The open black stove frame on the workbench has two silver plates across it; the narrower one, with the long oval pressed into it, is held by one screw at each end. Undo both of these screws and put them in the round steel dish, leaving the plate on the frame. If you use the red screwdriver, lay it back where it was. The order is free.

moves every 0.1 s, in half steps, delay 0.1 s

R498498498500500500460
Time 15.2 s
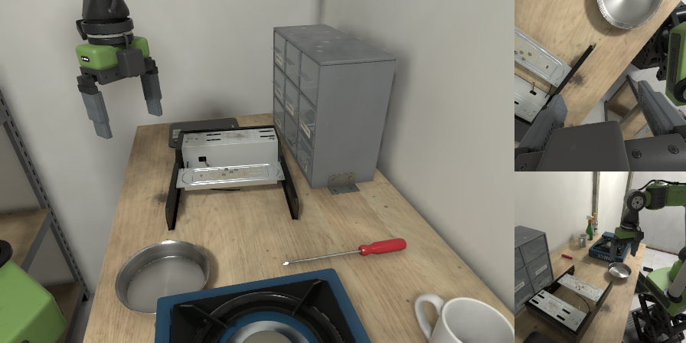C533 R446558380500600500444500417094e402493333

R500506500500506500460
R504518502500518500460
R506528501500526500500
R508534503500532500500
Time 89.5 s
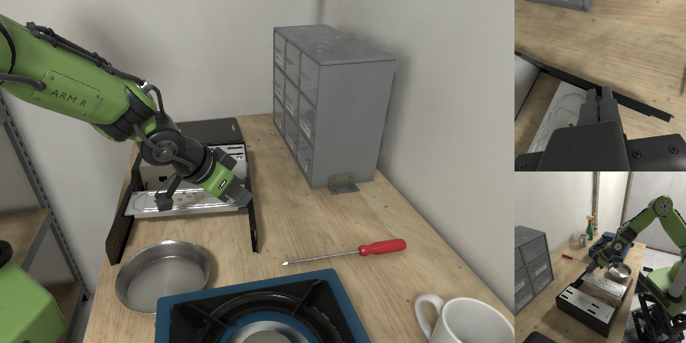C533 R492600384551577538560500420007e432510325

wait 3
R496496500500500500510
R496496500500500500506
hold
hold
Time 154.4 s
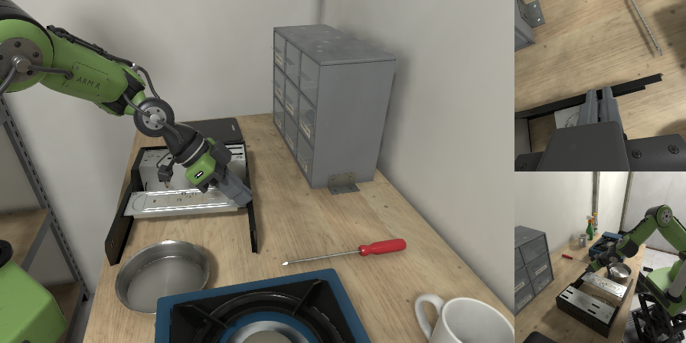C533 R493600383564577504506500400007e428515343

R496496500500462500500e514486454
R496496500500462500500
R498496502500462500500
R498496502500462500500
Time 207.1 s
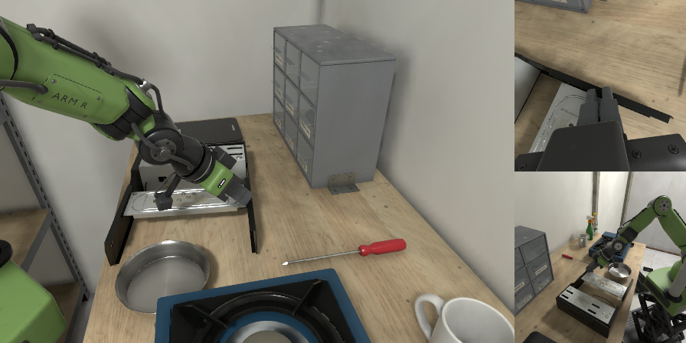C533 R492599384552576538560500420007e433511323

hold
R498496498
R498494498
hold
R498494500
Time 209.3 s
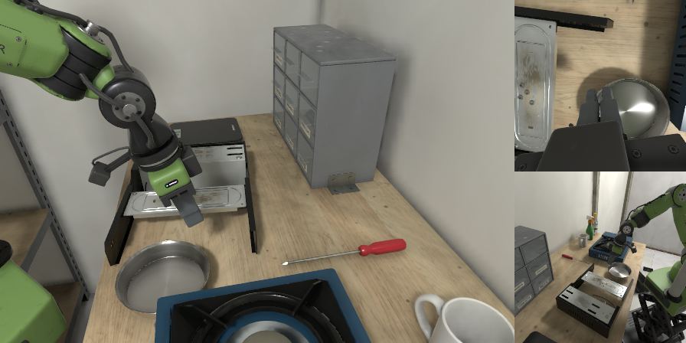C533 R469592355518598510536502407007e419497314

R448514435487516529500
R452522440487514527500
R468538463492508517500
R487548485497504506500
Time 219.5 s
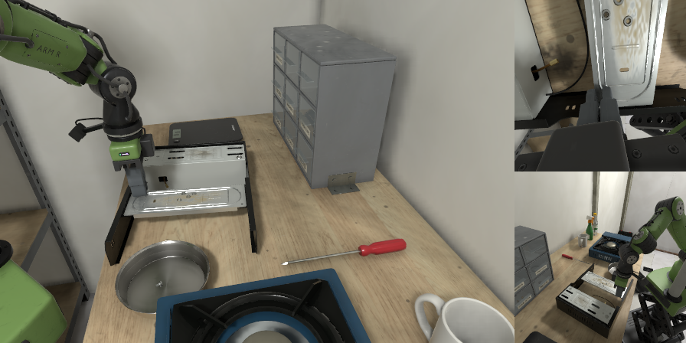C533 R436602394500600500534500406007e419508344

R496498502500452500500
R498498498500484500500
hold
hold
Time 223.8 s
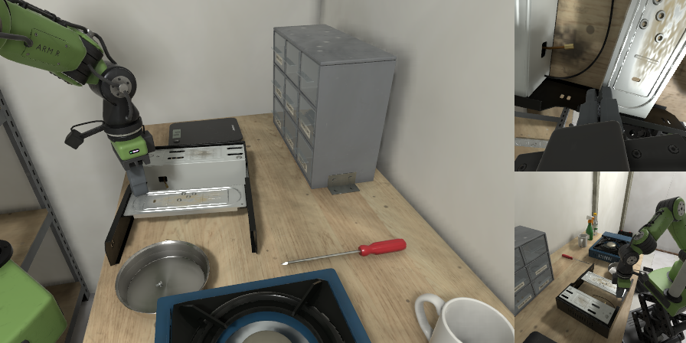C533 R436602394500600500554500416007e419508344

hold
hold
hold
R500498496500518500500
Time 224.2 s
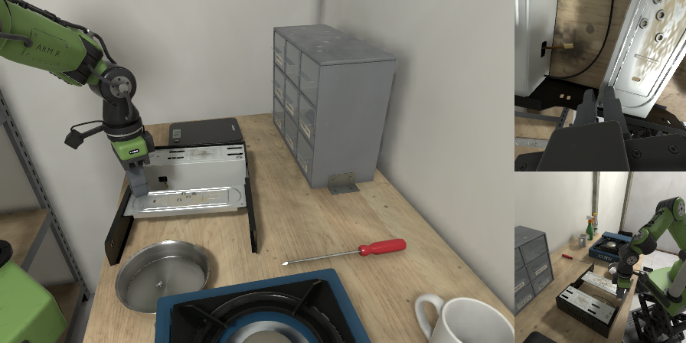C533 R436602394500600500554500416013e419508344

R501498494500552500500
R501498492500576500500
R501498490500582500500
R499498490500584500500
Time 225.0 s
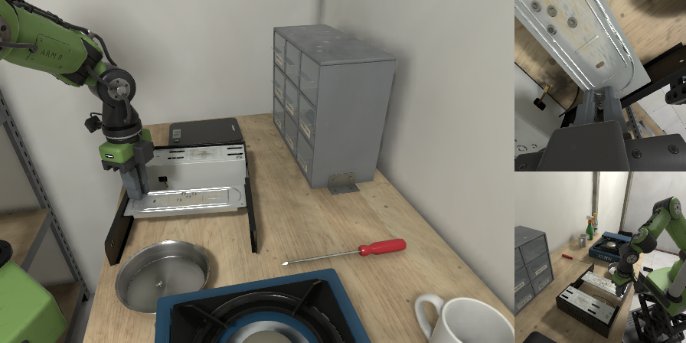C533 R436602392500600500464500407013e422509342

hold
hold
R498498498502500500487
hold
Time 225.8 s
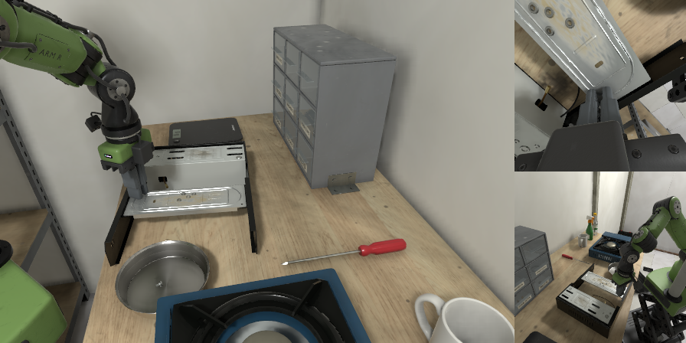C533 R436602391500600500464500407007e422508341

R500498500500482498500
R500498504500448498500
R501498506500424500500
R499498506500418500500
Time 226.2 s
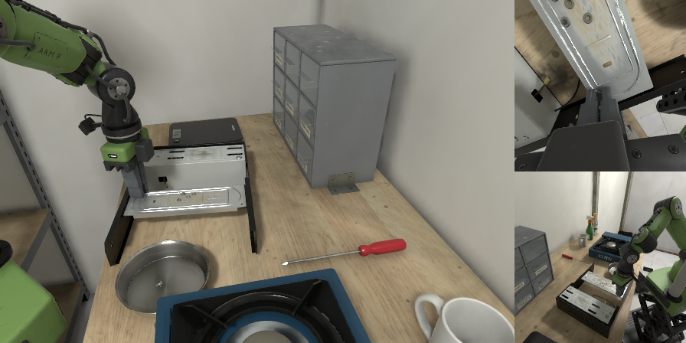C533 R436602392500600500496500400007e421508342

R497498506500418498500
R497498506500418498500
R496498504500436500500
R498498502500468500500
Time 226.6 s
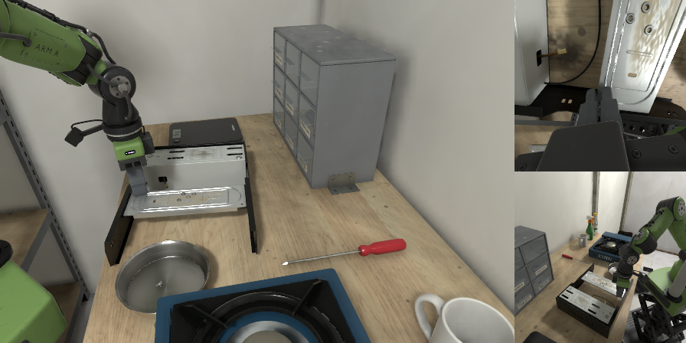C533 R436602394500600500551500414007e418507344

hold
hold
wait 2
R500498498502500500510
R500498498502500500505
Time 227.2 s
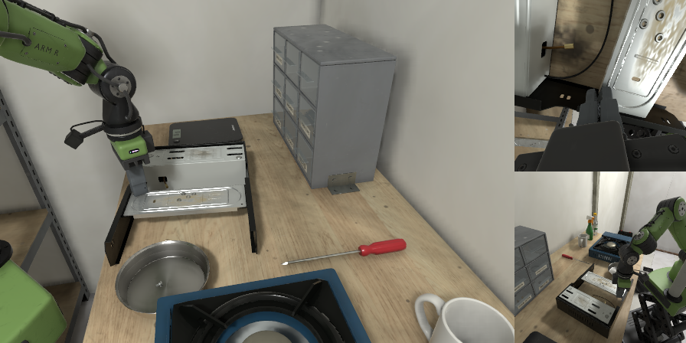C533 R436602394500600500554500416007e418507344

hold
hold
hold
hold
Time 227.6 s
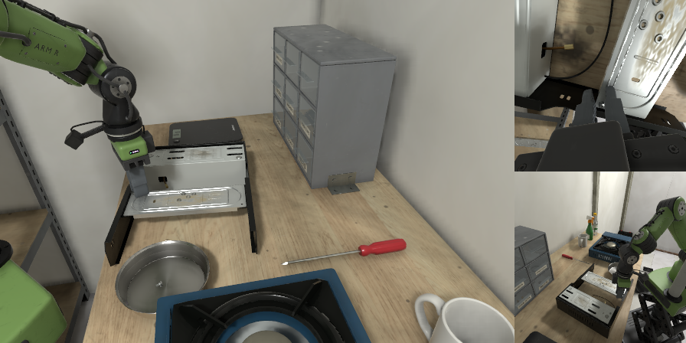C533 R436602394500600500554500416012e418507344

R498498498500520500500
R499498494500552500500
R501498492500574500500
R501498490500582500500
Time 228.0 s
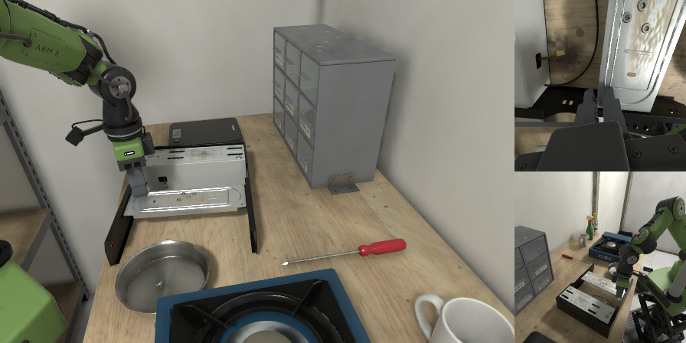C533 R436602393500600500524500403012e419508343

R499498490500584500500e517508492
R497498490500584500500
R497498492500564500500
R498498496500530500500
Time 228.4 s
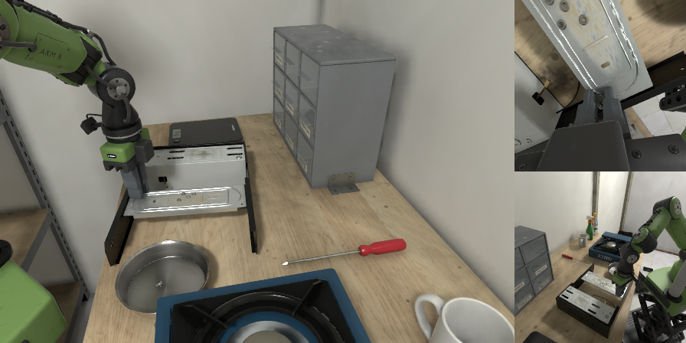C533 R436602392500600500467500406012e422509342

R498498498500508500500
hold
hold
R498498498500500500488
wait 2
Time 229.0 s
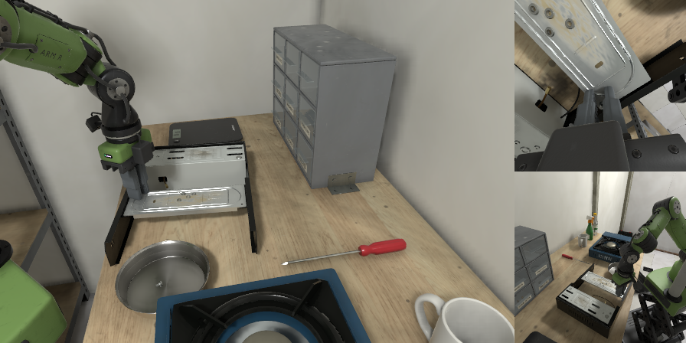C533 R436602391500600500463500407012e422509341

hold
hold
hold
R498498502500480500500
R498498504500448500500
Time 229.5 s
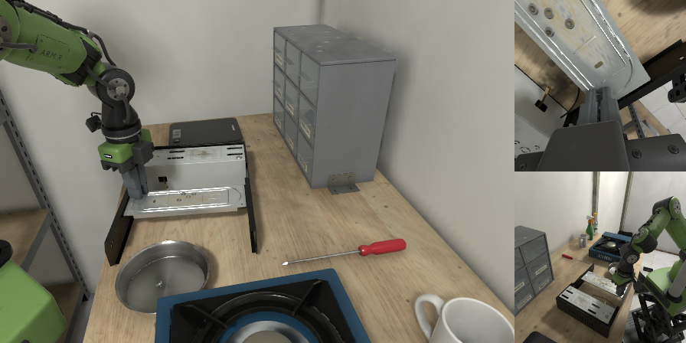C533 R436602391500600500465500406008e422509342

R499498506502424500500
R499496506502418500500
R497496506500416500500
R495496507500416500500
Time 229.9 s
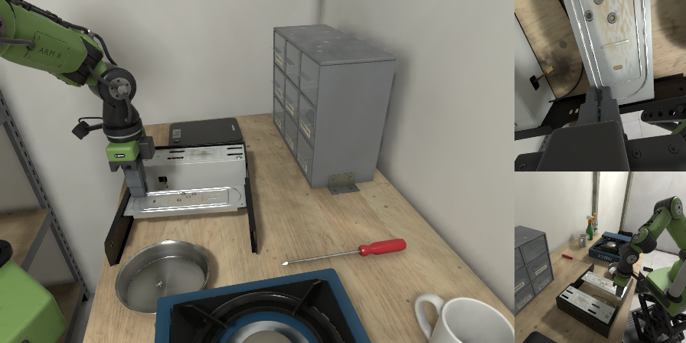C533 R436602393500600500519500402008e420508343

R494496505500436500500
R496496500500470500500
hold
hold
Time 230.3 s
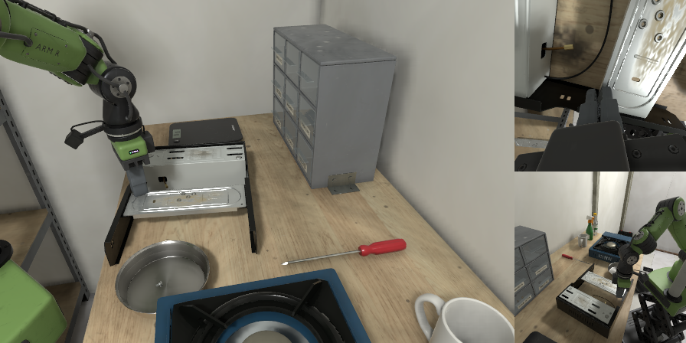C533 R436602394500600500554500416008e418507344

R498498498500500500500
hold
R498498498500500500510
R498498498500500500505
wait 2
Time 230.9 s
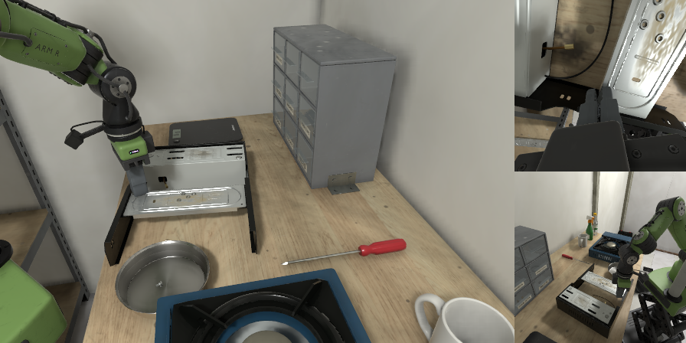C533 R436602394500600500554500416018e418508344

hold
hold
hold
hold
R500496498500520500500
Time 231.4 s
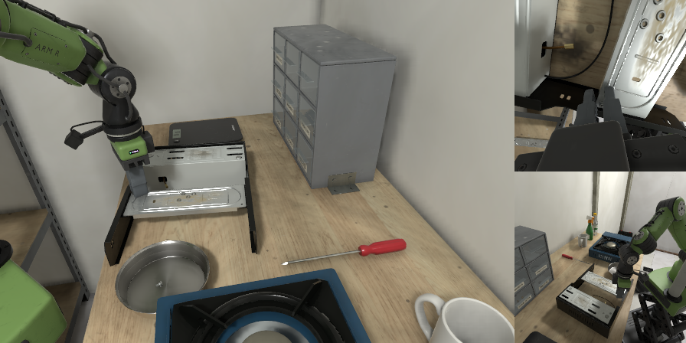C533 R436602394500600500554500416013e418508344

R501496494500552500500
R501498492500574500500
R501500490500582500500
R499498490500584500500
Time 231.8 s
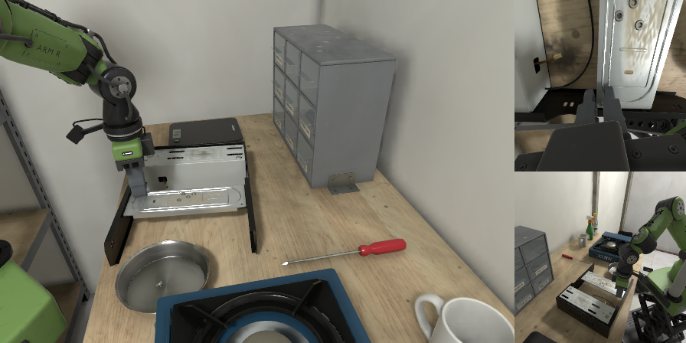C533 R436602393500600500516500401013e420508343

R497498490500584500500
R497498492500564500500
R500498496500530500500
hold
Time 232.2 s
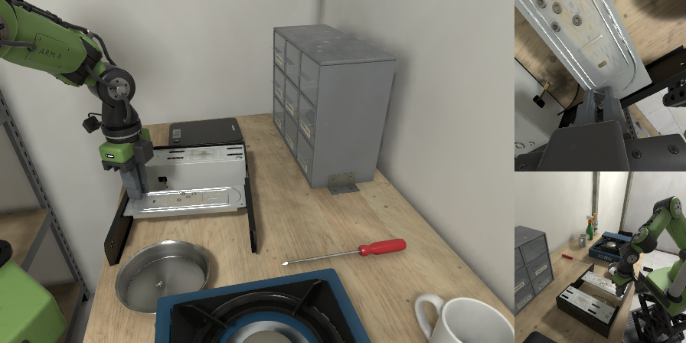C533 R436602391500600500464500407013e422509342

hold
hold
R498498498502500498487
hold
R498496498500500500500
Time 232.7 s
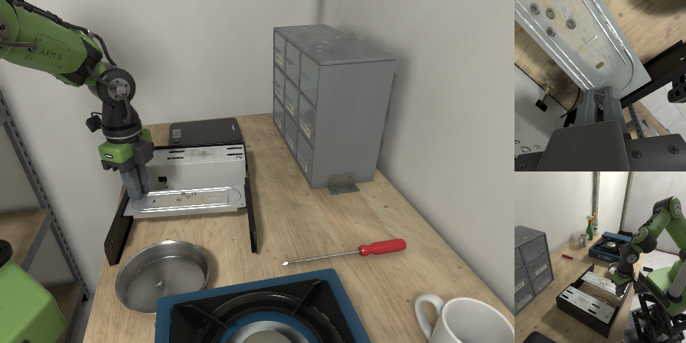C533 R436602391501600500463501407012e422508341

hold
hold
hold
R498496502500482500500
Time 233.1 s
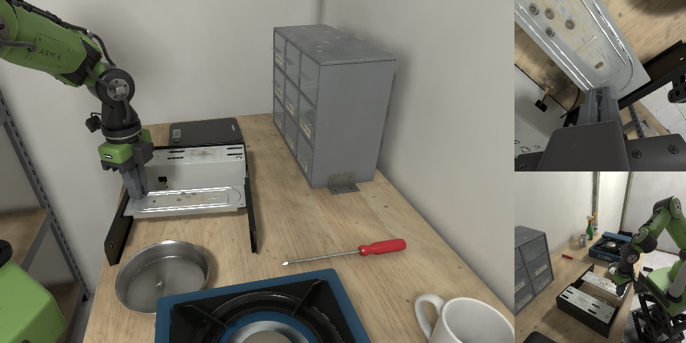C533 R436602391500600500463500407008e422508341

R498496504500448500500
R499496506500424500500
R499496506500418500500
R497496506500418500500
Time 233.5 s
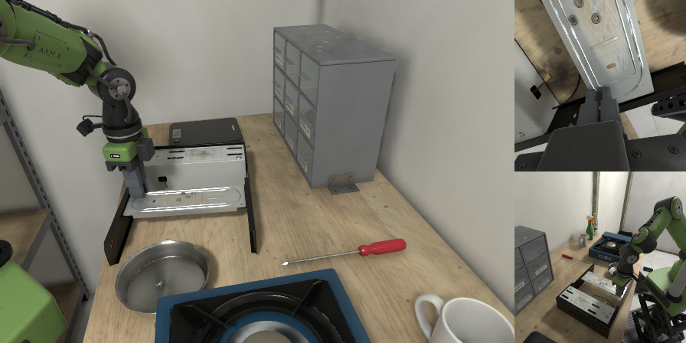C533 R436602393500600500504500400008e420508343

R494496505500418500500
R496496502500434500500
R496496500500468500500
hold
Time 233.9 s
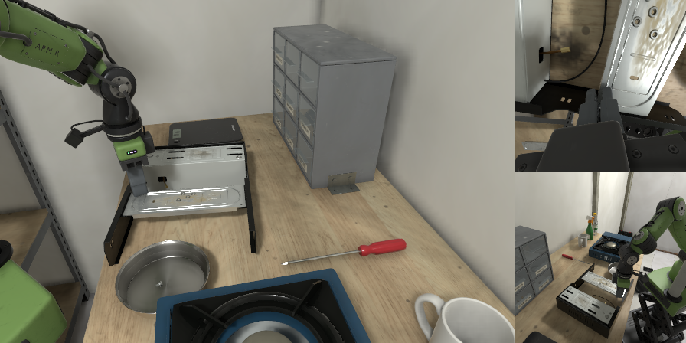C533 R436602394500600500553500415008e418507345

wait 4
R498494498
hold
hold
hold
R498496496500500500510
R498496496500500500505
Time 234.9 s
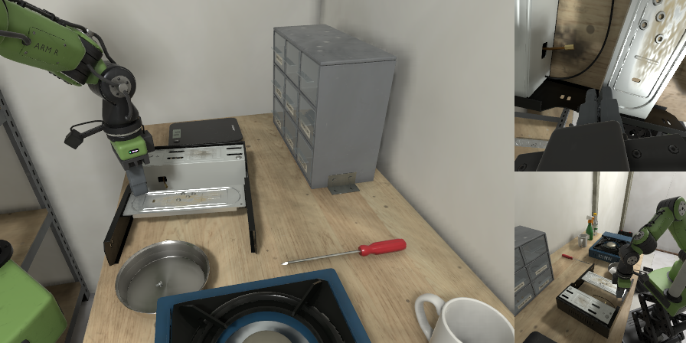C533 R436602394500600500554500416008e418507344

hold
hold
R500498498500518500500
R502498496500552500500e516508495
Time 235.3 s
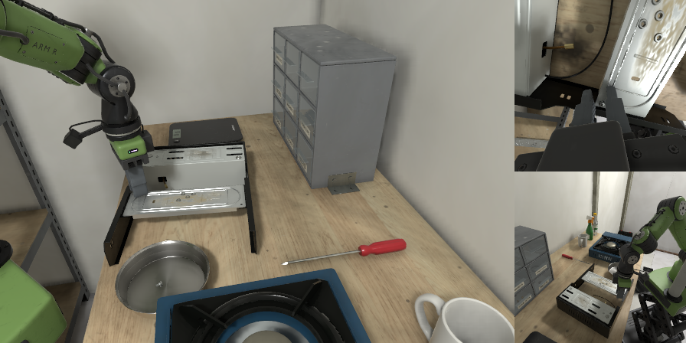C533 R435602394500600500552500415013e418507344

R501498492500576500500
R501498490500582500500
R499500490500582500500
R497498490502582500500
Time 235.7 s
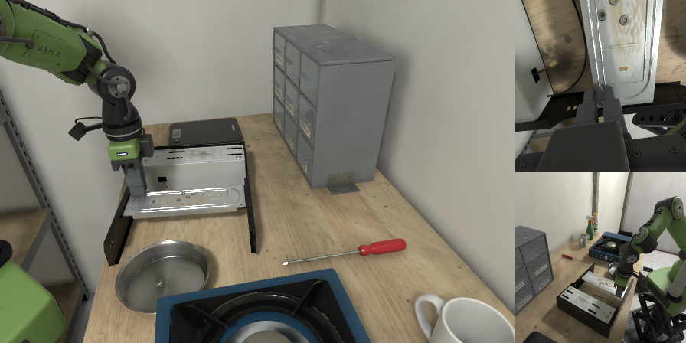C533 R436602393500600500500500400013e421508342

R497498492502564500500
R498498496500532500500
hold
hold
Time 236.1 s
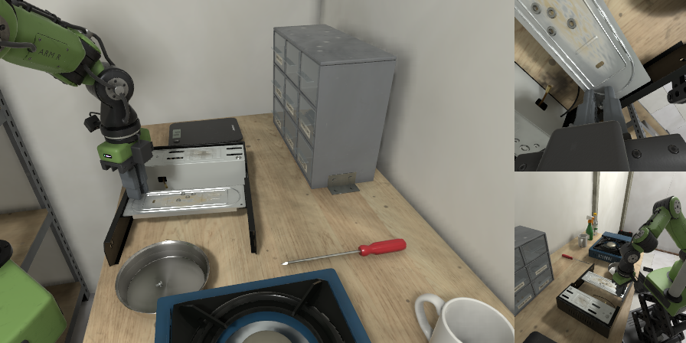C533 R436602391500600500463500407013e422509341

hold
R498496498500498500487
hold
hold
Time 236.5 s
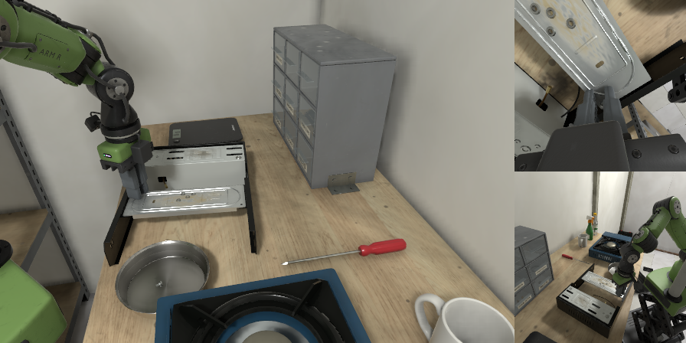C533 R436602391500600500464500407013e422508341

hold
hold
hold
R500498500500482500500
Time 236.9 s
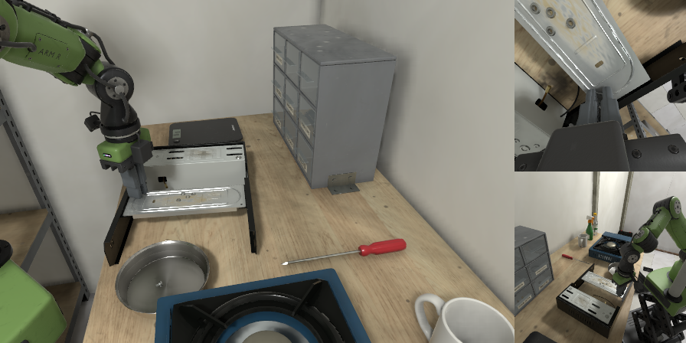C533 R436602391500600500464500407008e422508341

R500498504500448500500
R501500506500426500500
R499500506502418500500
R499500506502416500500
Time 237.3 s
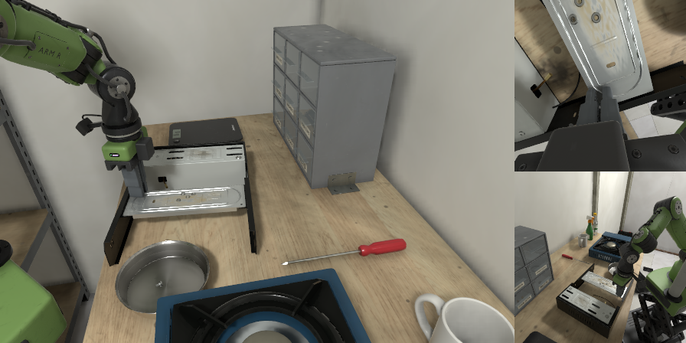C533 R436602393500600500504500400008e420508343

R497500506500418498500
R496500504500436498500
R498500502500468500500
hold
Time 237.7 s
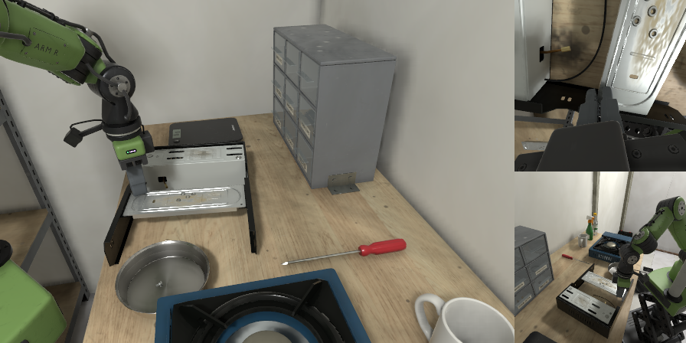C533 R435602394500600500553500415008e418507344

hold
R500500498500502498510
R500500498500502498505
hold
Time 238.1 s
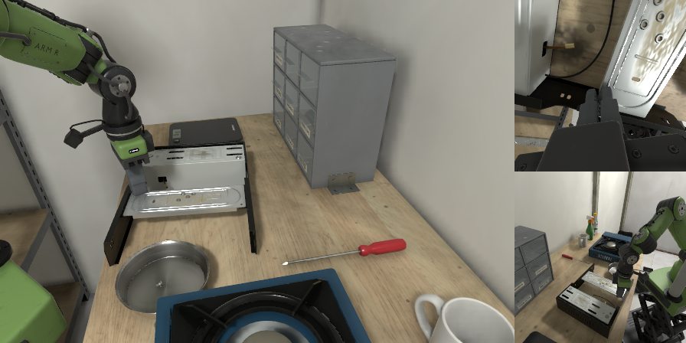C533 R435602394500600500554500416008e418507345

hold
R500498498502506500500
R500496496502536500500
R501498492500566500500
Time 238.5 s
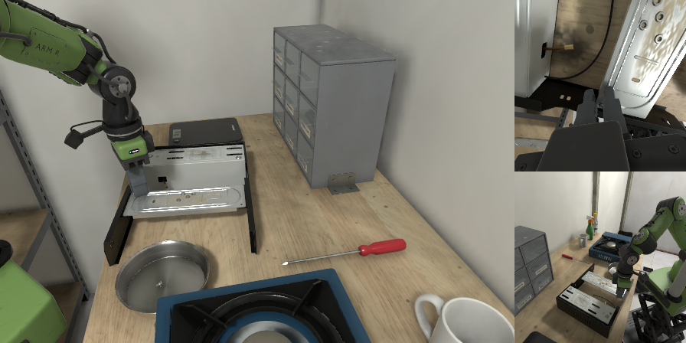C533 R436602394500600500550500413013e419507344

R501498490500580500500
R499498490500584500500
R497498492500584500500
R497498492500578500500
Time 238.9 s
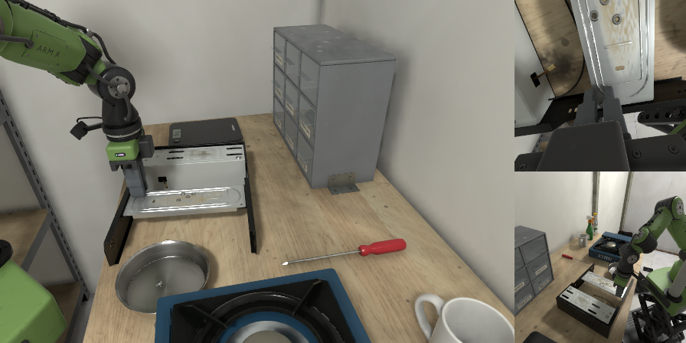C533 R436602392500600500492500400013e421508342

R497498494500548500500
hold
hold
hold
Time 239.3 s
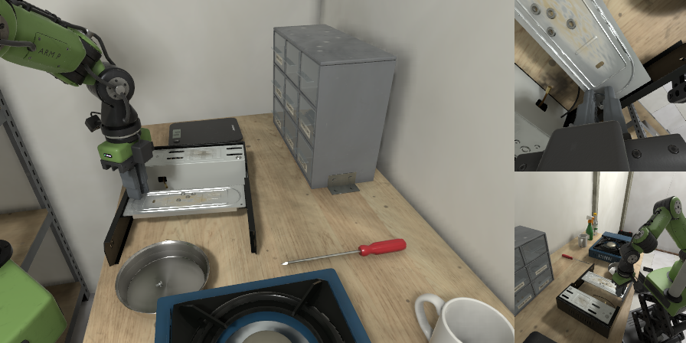C533 R436602392500600500464500407013e422508342

R498498498502500500487
hold
R500498498500500500500
hold
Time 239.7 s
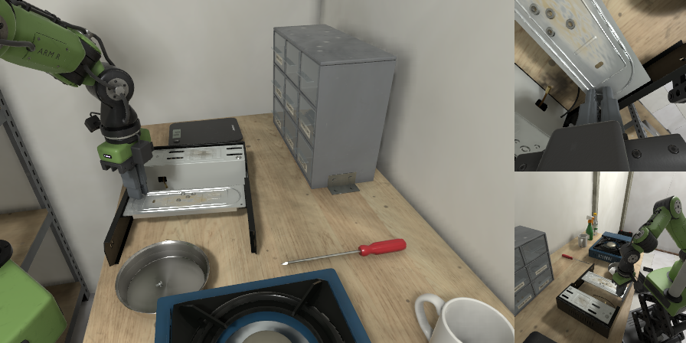C533 R436602391500600500464500407008e422508341

R500498502500482500500
R500498504500448500500
R499498506500424500500
R499498506500418500500
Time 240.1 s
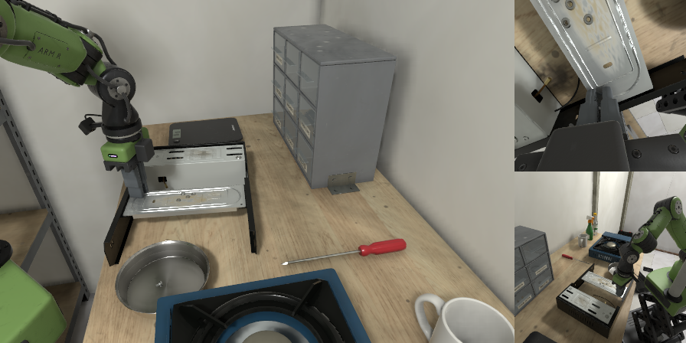C533 R436602392500600500496500400008e421508343

R497498506500416500500
R497498506502418500500
R496498504502436500500
R498498500500468500500
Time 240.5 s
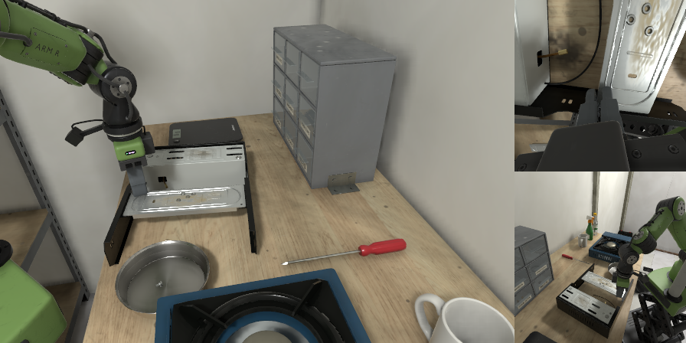C533 R436602394500600501551501414008e418507344

hold
hold
R500498498500502498510
R500498498500500498505
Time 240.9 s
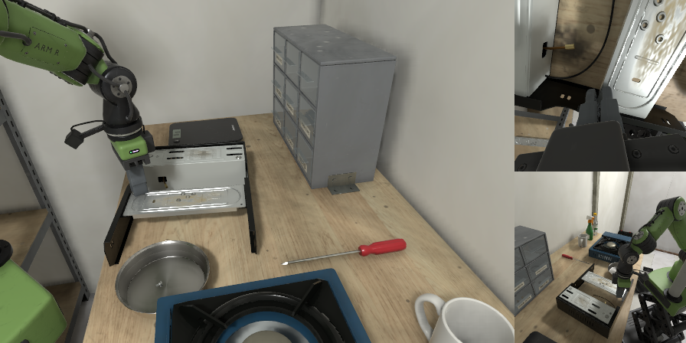C533 R436602394500600500554500416008e418507345

R500498498500500500500
hold
hold
hold
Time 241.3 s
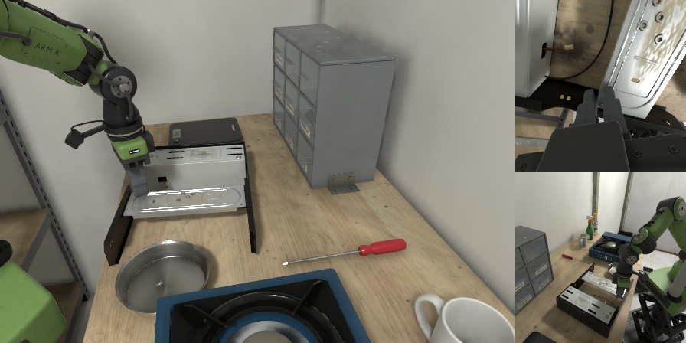C533 R436602394500600500554500416013e418507344

R498498498500506500500
R498498496500534500500e512506495
R499498494500566500500
R501498490500580500500
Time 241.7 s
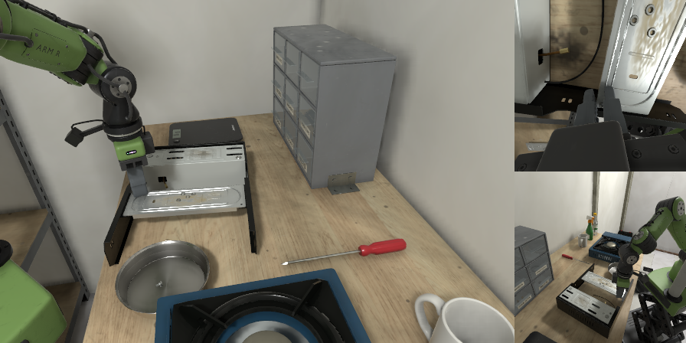C533 R436602393500600500531500405013e420508344

R499498490500582500500
R499498490500584500500
R497498492500578500500
R497498494500548500500
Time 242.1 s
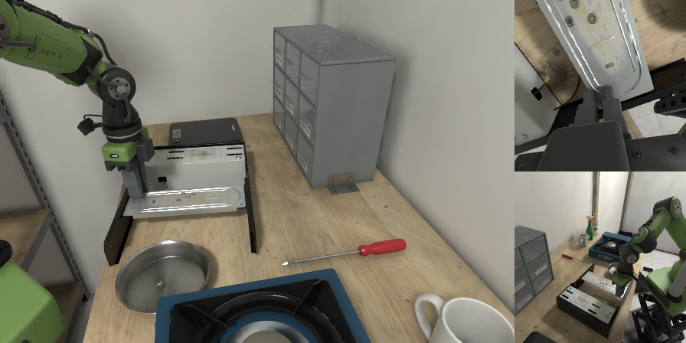C533 R436602392500600500470500405013e422509342

R498498496500516500500
hold
hold
R498494500500500500503
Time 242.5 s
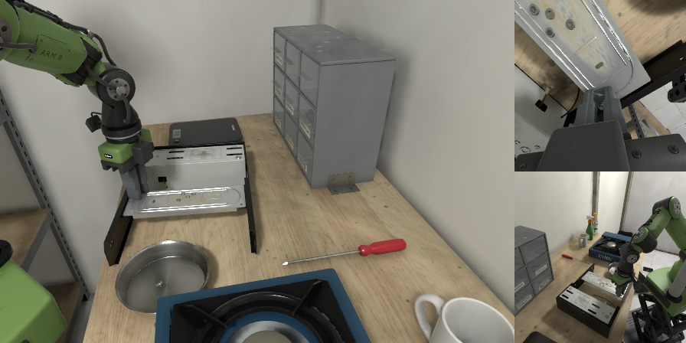C533 R436602391500600500463500407013e422509341

R496490500
R488492501
R480496504
R482498504500498498500
